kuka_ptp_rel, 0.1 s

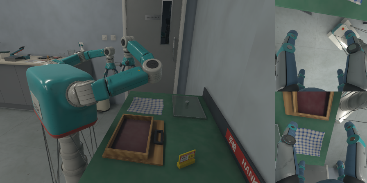R joints 95 49 -50 105 109 -112 -8, 395 -144 307, 0 0 -100, 0 100 0, 126, tips 0 -73 123, 72 0 123, 0 72 123, -72 0 123. L joints 88 50 -61 100 -82 101 -21, 456 164 215, 0 0 -100, 0 -100 0, 126, tips 0 73 123, 73 0 123, 0 -73 123, -73 0 123. Torso joints 396. Base. Camera -214 -883 604, 63 67 -39, 73 -68 0

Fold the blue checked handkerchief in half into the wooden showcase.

R: PTP_REL {A1 0.03, A2 0.10, A3 0.08, A4 0.25, A5 0.12, A6 0.01, A7 0.19}
L: PTP_REL {A1 0.04, A2 0.07, A3 0.05, A4 0.26, A5 0.06, A6 0.02, A7 0.21}
SET_base({forward 17.6, left -1.4, turn_left 1.45})
